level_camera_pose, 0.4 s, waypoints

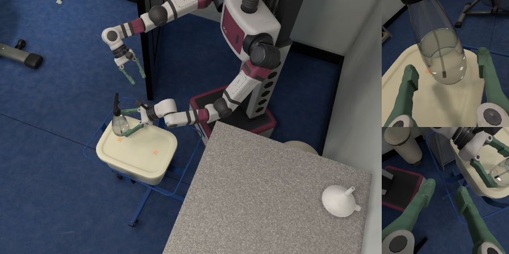R -181 1330 1005, 51 71 -49, -83 26 -48, 36. L -231 1435 836, -90 42 -14, -15 0 99, 100. Camera 2144, 3 87 50, 100 -4 0
R455833501551571451417526452036 L442859459410542486485500599100

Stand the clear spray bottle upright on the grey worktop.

R455833501551571451417527451037 L436863458410542487486500599060
